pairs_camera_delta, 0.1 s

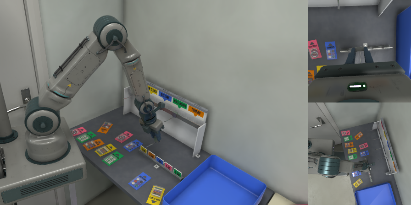R 10 167 1238, 24 72 65, 74 30 -60, 25. Base. Camera 906, 8 -86 -50

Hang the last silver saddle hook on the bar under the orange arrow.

position x=+48 y=-38 z=+14 rotation rx=-0.3 ry=+0.7 rz=+0.2 grip=-25 | base forward=+0 left=+0 turn_left=+0.0
